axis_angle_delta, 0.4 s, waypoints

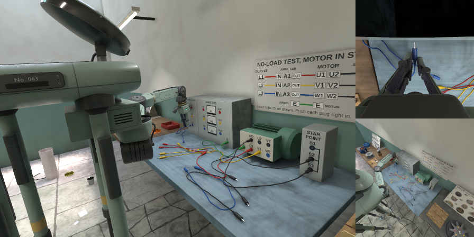R 734 436 90, 16 0 -99, 0 -100 0, 11. Base. Camera 39 -646 437, 49 84 -23, 85 -51 -8

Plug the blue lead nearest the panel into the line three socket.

position: 1.7 -0.1 0.0; rotation: 0.95 -0.20 -0.25 0.1; gripper: 0.0
base: 0.0 0.0 0.0
